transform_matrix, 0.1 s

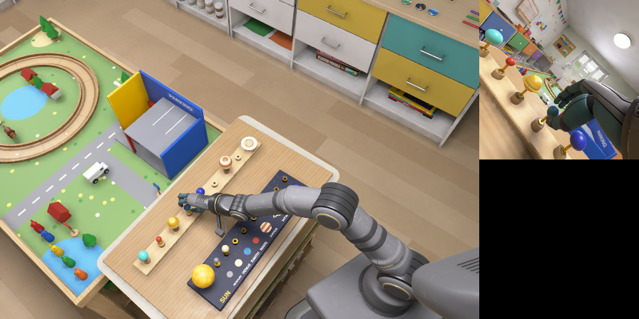R 581 343 838, 39 28 -88, 72 51 48, 26, tips 13 22 104, 18 60 105, 4 61 105. Base. Camera 17 453 1970, 47 -25 -85, -53 -85 -4
matrix: -0.580 0.715 0.390 0.581 0.814 0.508 0.280 0.343 0.002 0.480 -0.877 0.838; gripper: 0.026; thumb: 0.013 0.022 0.104; index: 0.018 0.060 0.105; middle: 0.004 0.061 0.105
base: 0.000 0.000 0.000

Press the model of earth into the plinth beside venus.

matrix: -0.580 0.714 0.391 0.583 0.815 0.508 0.280 0.345 0.001 0.481 -0.877 0.833; gripper: 0.021; thumb: 0.013 0.024 0.104; index: 0.018 0.056 0.105; middle: 0.004 0.056 0.105
